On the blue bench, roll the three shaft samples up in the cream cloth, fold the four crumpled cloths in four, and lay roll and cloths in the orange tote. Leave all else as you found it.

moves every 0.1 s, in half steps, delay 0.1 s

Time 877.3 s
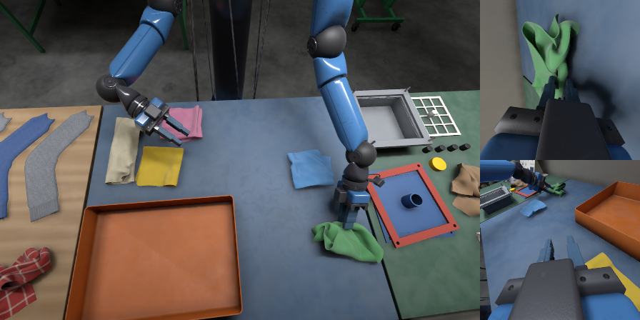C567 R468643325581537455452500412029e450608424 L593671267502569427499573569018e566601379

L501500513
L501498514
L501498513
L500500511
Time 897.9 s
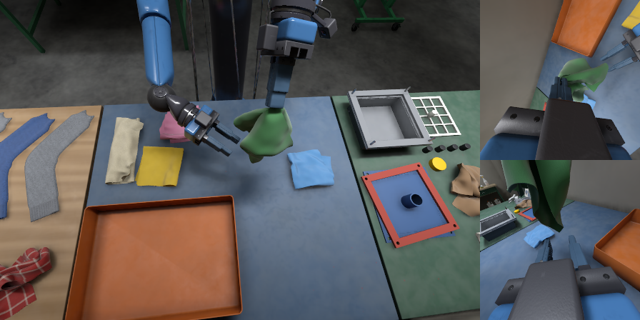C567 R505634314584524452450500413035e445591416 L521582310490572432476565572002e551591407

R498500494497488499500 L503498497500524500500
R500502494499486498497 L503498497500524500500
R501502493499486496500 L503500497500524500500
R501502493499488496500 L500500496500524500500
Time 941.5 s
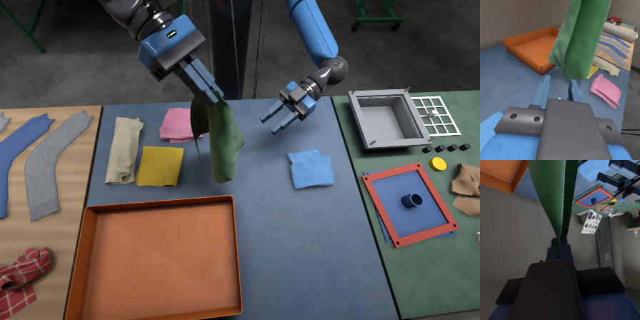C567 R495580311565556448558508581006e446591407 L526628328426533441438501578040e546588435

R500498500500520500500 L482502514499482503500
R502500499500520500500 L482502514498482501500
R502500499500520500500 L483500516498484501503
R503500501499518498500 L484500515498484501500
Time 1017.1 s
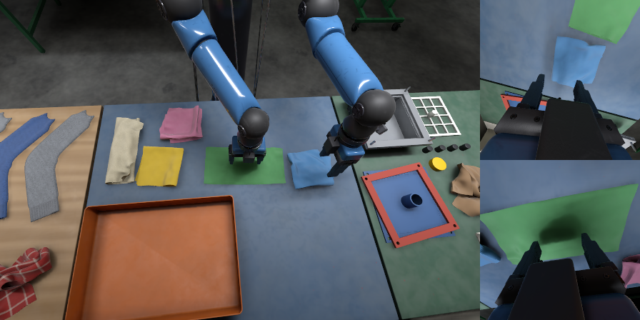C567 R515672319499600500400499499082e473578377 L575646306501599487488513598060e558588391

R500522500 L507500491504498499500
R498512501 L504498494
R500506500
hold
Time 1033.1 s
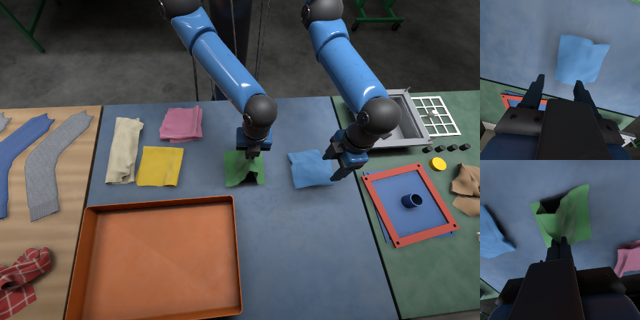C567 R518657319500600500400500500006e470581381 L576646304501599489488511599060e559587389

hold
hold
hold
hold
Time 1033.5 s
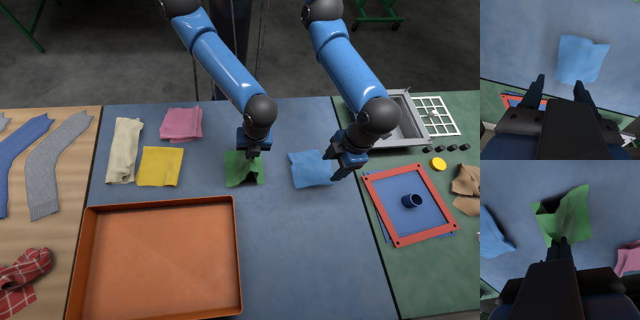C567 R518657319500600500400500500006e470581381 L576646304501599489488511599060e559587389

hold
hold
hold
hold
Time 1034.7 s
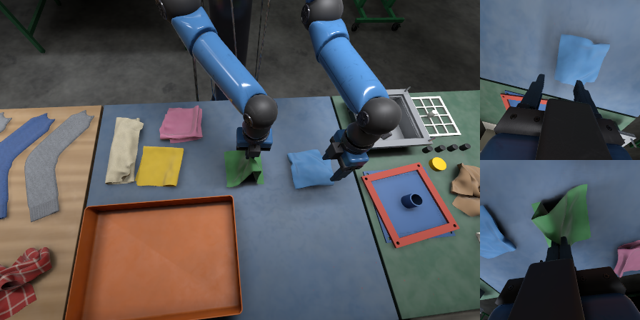C567 R518657319500600500400500500006e470581381 L576646304501599489488511599060e559587389

hold
hold
hold
hold
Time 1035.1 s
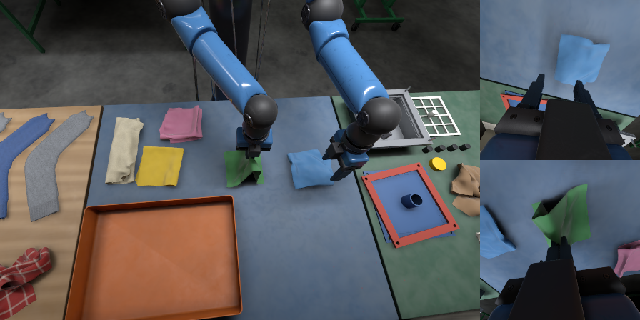C567 R518657319500600500400500500006e470581381 L576646304501599489488511599060e559587389

hold
hold
hold
hold
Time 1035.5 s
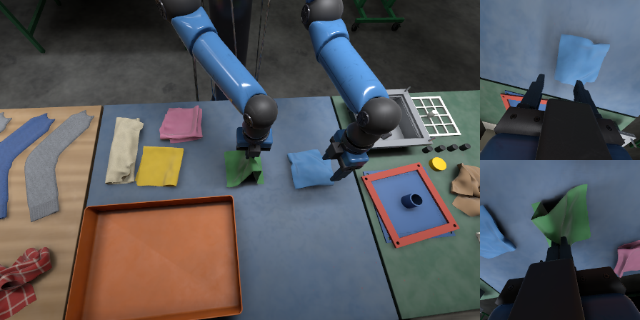C567 R518657319500600500400500500006e470581381 L576646304501599489488511599060e559587389

hold
hold
hold
hold
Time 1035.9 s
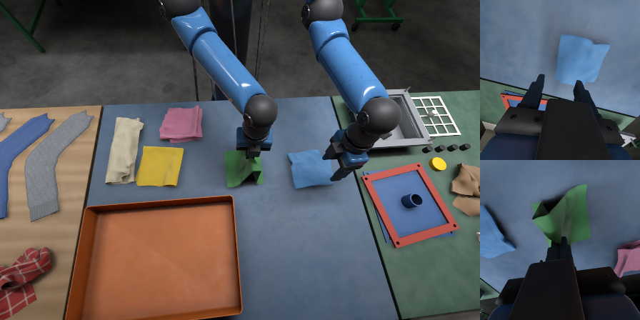C567 R518657319500600500400500500006e470581381 L576646304501599489488511599060e559587389

hold
hold
hold
hold
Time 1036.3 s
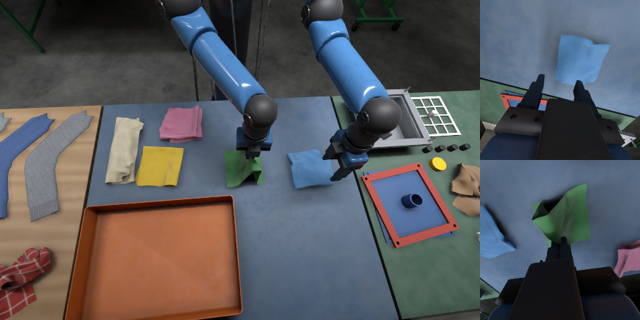C567 R518657319500600500400500500006e470581381 L576646304501599489488511599060e559587389

hold
hold
hold
hold
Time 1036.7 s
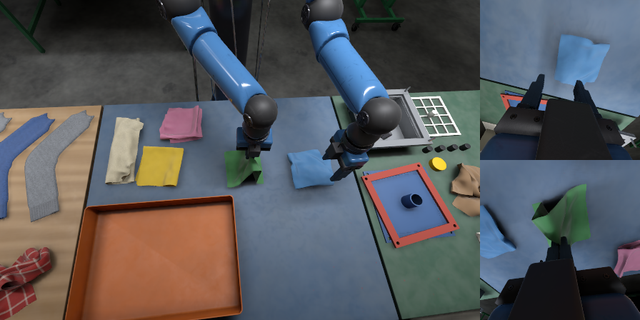C567 R518657319500600500400500500006e470581381 L576646304501599489488511599060e559587389

hold
hold
hold
hold
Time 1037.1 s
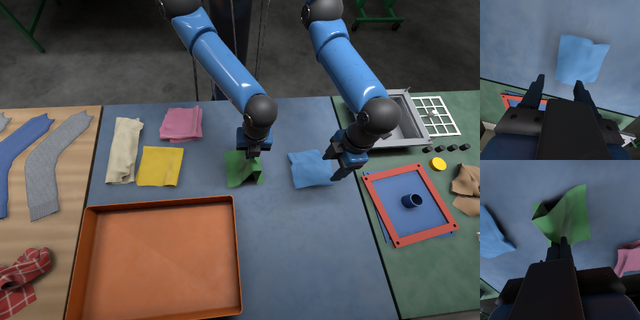C567 R518657319500600500400500500006e470581381 L576646304501599489488511599060e559587389

hold
hold
hold
hold
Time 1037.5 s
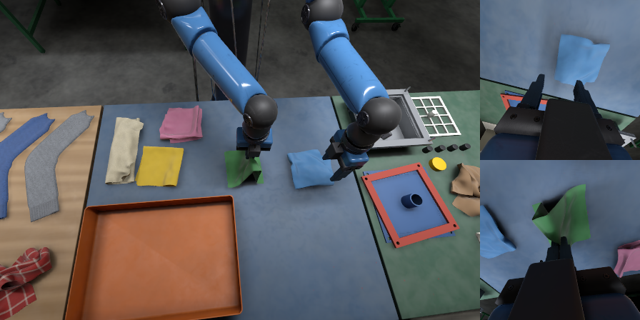C567 R518657319500600500400500500006e470581381 L576646304501599489488511599060e559587389

hold
R500496500
R500490500499500498500
R500486500499500496500
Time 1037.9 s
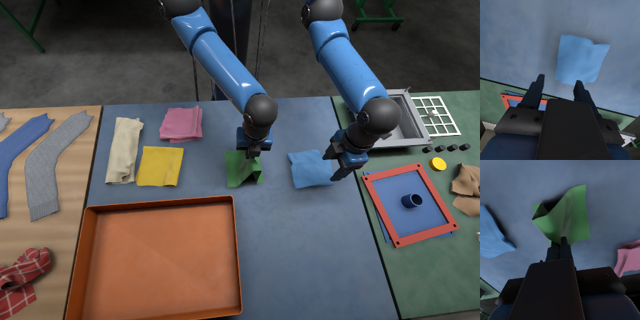C567 R518656319500600500400500500006e470581382 L577646304501599489488511599060e559587389

R500480500500500496500
R500472500500500496500
R498468501500500494500
R501462502501498491500
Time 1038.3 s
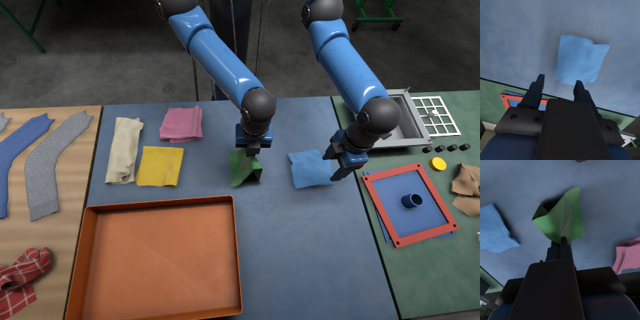C567 R518652319504600499400504500006e469582383 L576646304501599489488511599060e559587389

R503456501502498488500
R506458500500500485500
R511464500499502481500
R513468501500500478500
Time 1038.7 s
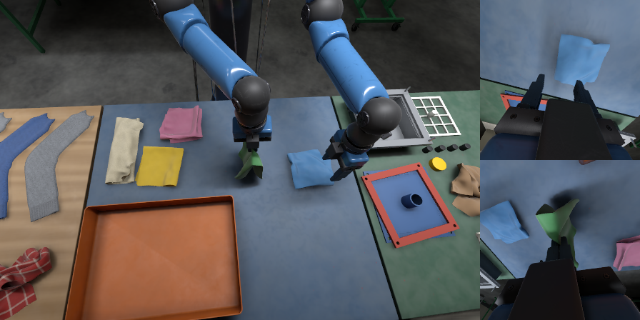C567 R519642319516599499401516500006e465584386 L576646304501599489488511599060e559587389

R513474501500500478500
R515480500501500480500
R517484500500500478500
R521488498500502478500
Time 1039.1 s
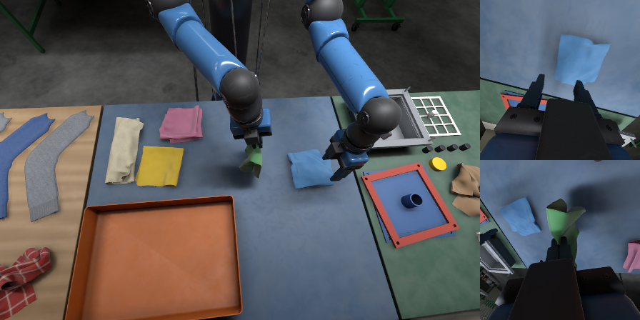C567 R522637319531595499405531500006e462585387 L576646304501599489488511599060e559587389

R523490499500502478500
R526492500502500478500
R526494500500500478500
R530498499500502478500
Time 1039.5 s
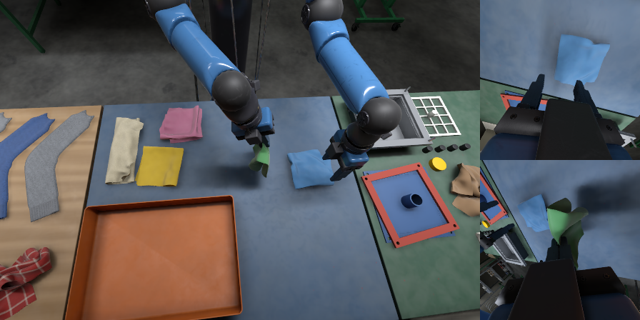C567 R528636319546589499411546500006e460586388 L576646304501599489488511599060e559587389

R532500500500500478500
R535500501500500478500
R535502501500500478500
R532502500499500481500
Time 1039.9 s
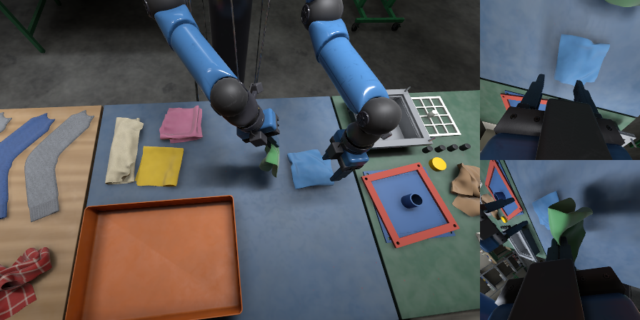C567 R535636319558581499419558501006e460586388 L576646304501599489488511599060e559587389

R528502500500502483500
R522502500499500487500
R515500500500500489500
R511498500499500492500
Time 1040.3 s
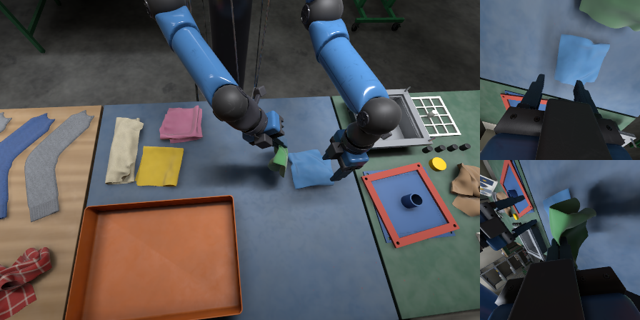C567 R541636319568574499426568501006e461586388 L576646304501599489488511599060e559587389

R509500501500500496500
hold
hold
hold
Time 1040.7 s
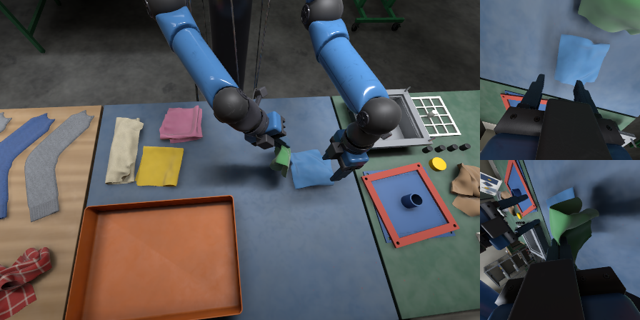C567 R542636319569572499428569501006e461586388 L576646304501599489488511599060e559587389

hold
hold
hold
hold
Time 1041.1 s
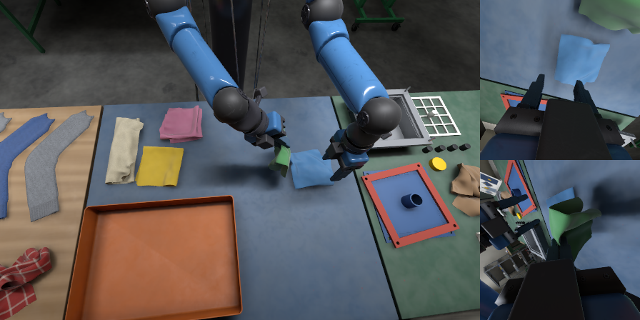C567 R542636319569572499428569501006e461586388 L576646304501599489488511599060e559587389

hold
hold
hold
hold
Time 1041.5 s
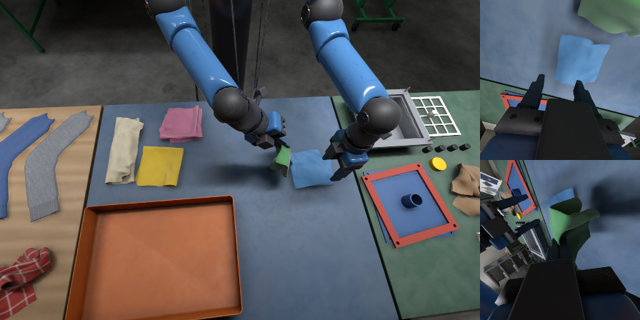C567 R542636319569572499428569501006e461586388 L576646304501599489488511599060e559587389

hold
hold
hold
hold
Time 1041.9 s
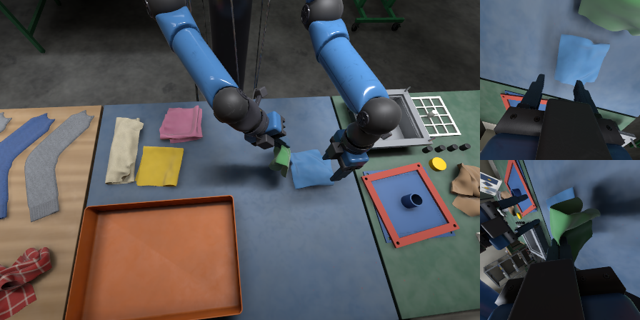C567 R542636319569572499428569501006e461586388 L576646304501599489488511599060e559587389

hold
hold
hold
hold
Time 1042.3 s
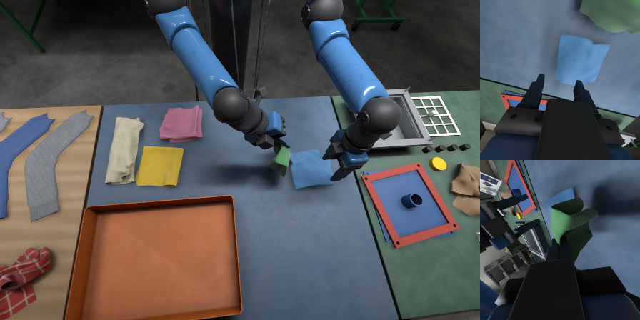C567 R542636319569572499428569501006e461586388 L576646304501599489488511599060e559587389

hold
hold
hold
hold
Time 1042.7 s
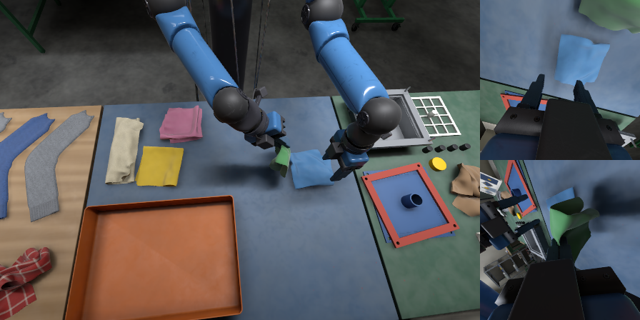C567 R542636319569572499428569501006e461586388 L576646304501599489488511599060e559587389

hold
hold
hold
hold
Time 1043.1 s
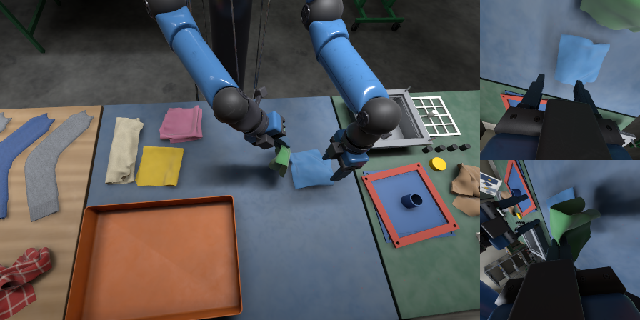C567 R542636319569572499428569501006e461586388 L576646304501599489488511599060e559587389

hold
hold
hold
hold
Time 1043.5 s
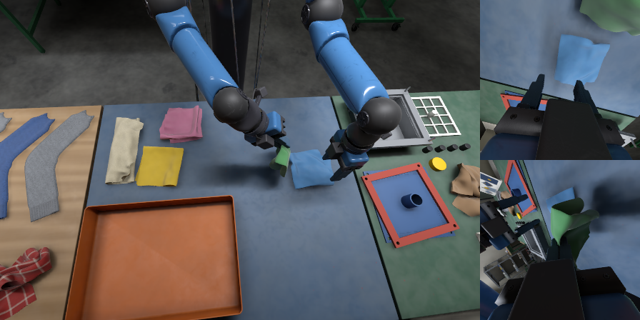C567 R542636319569572499428569501006e461586388 L576646304501599489488511599060e559587389

R498502501
R496504500
R494510500
R492512501
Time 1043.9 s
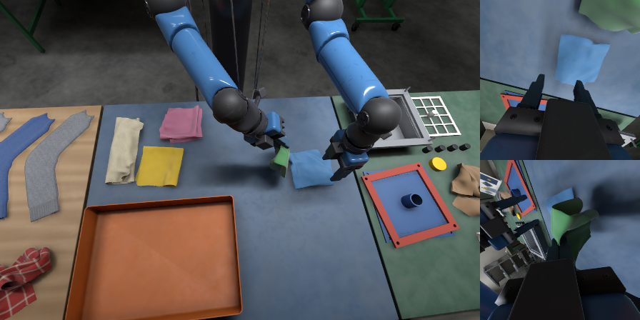C567 R541637319569572499428569501006e461586388 L576646304501599489488511599060e559587389

R489516500
R486516501
R481514501
R478512500
